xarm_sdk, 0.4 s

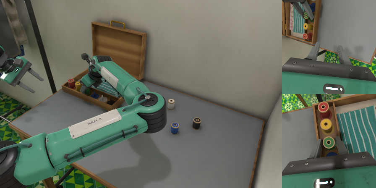R 613 -137 50, 12 57 -81, 98 -21 0, 40. L 456 -3 142, 40 -33 -86, -86 18 -47, 51. Base. Camera -118 -672 676, 75 26 -61, 33 -95 0
right.set_servo_cartesian([613.4, -137.0, 49.6, 180.0, -35.8, 78.0])
right.set_gripper_position(307)
left.set_servo_cartesian([455.6, -3.2, 142.1, -151.2, -12.5, -108.7])
left.set_gripper_position(392)
base.move(0.0, 0.0, 0.0)

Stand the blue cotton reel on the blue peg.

right.set_servo_cartesian([611.8, -143.1, 70.7, 179.9, -35.8, 78.1])
